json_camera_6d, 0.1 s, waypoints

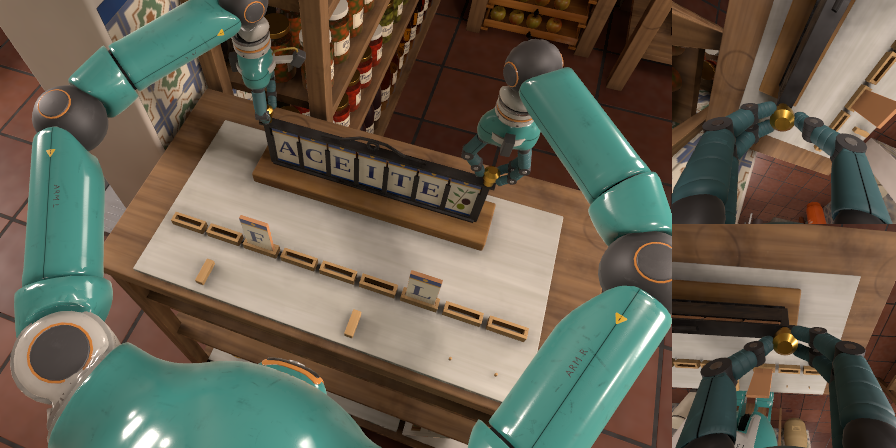R 264 -89 905, 2 50 87, 97 20 -14, 18, tips 0 -19 145, 12 16 146, -12 17 146. L -130 -212 987, 3 50 86, 3 86 -50, 18, tips 0 18 145, 12 -16 146, -12 -17 146. Base. Camera 941, -2 -50 -86
{"right": {"position": [0.264, -0.089, 0.905], "rotation": [0.240, -0.845, 0.477, 0.970, 0.198, -0.138], "gripper": 0.018, "thumb": [0.000, -0.019, 0.145], "index": [0.012, 0.016, 0.146], "middle": [-0.012, 0.017, 0.146]}, "left": {"position": [-0.130, -0.212, 0.987], "rotation": [0.999, -0.038, -0.007, 0.029, 0.864, -0.503], "gripper": 0.018, "thumb": [0.000, 0.018, 0.145], "index": [0.012, -0.016, 0.146], "middle": [-0.012, -0.017, 0.146]}, "base": [0.000, 0.000, 0.000]}

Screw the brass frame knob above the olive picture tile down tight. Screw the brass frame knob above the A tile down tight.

{"right": {"position": [0.264, -0.088, 0.903], "rotation": [0.557, -0.729, 0.398, 0.830, 0.473, -0.295], "gripper": 0.003, "thumb": [0.000, 0.006, 0.133], "index": [0.012, -0.002, 0.138], "middle": [-0.012, -0.004, 0.137]}, "left": {"position": [-0.132, -0.212, 0.987], "rotation": [0.987, 0.122, -0.101, -0.156, 0.856, -0.493], "gripper": 0.004, "thumb": [0.000, -0.007, 0.132], "index": [0.012, 0.002, 0.138], "middle": [-0.012, 0.002, 0.138]}, "base": [-0.001, 0.000, 0.000]}
